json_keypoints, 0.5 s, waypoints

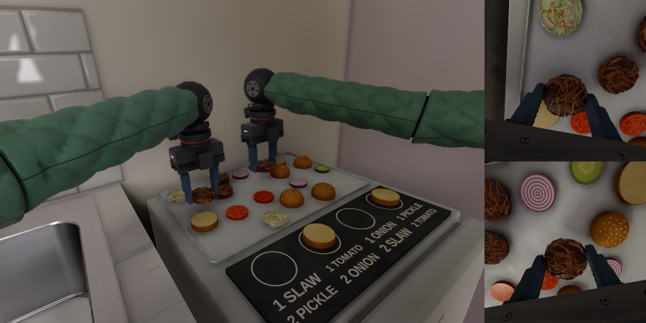R 883 -122 63, 0 0 -100, 21 -98 0, 56. L 831 71 50, 0 0 -100, 18 -98 0, 56. Base. Camera 304 191 337, 85 -37 -37, -41 -91 -5
{"right": {"points": [883.3, -121.7, 182.5, 875.1, -84.6, 62.5, 891.2, -158.7, 62.5]}, "left": {"points": [830.6, 70.8, 170.2, 837.9, 33.0, 50.3, 824.4, 108.2, 50.2]}, "base": [0.0, 0.0, 0.000]}

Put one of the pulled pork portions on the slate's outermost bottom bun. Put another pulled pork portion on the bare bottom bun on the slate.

{"right": {"points": [796.4, -192.2, 217.0, 781.3, -158.5, 96.9, 812.1, -226.3, 97.1]}, "left": {"points": [742.2, 5.7, 192.5, 749.2, -31.6, 72.6, 735.8, 43.0, 72.5]}, "base": [0.0, 0.1, 0.001]}
